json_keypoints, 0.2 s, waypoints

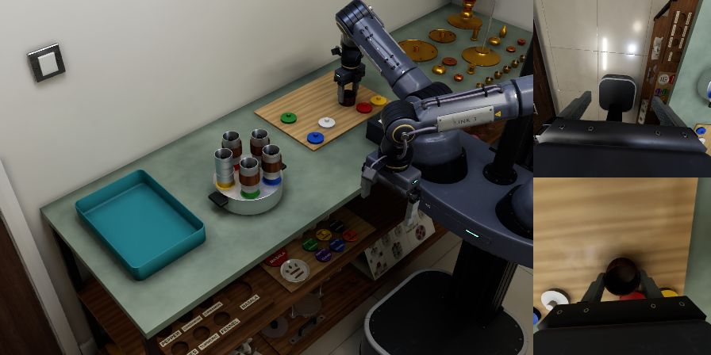R -159 -672 839, 0 0 -100, -100 6 0, 59. L 444 -33 1129, 0 0 -100, 0 -100 0, 110. Base. Camera 1230 483 2011, -49 -57 -66, -75 66 -2
{"right": {"points": [-158.8, -671.3, 958.6, -119.1, -674.0, 838.6, -198.3, -669.4, 838.6]}, "left": {"points": [444.3, -33.1, 1249.3, 444.1, -97.8, 1129.1, 444.1, 32.2, 1129.4]}, "base": [0.0, 0.0, 0.000]}

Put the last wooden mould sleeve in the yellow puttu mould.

{"right": {"points": [-159.3, -671.6, 958.2, -138.8, -672.9, 838.2, -179.8, -670.6, 838.2]}, "left": {"points": [444.2, -33.0, 1249.3, 444.1, -97.8, 1129.2, 444.1, 32.2, 1129.3]}, "base": [-0.2, -0.2, 0.000]}
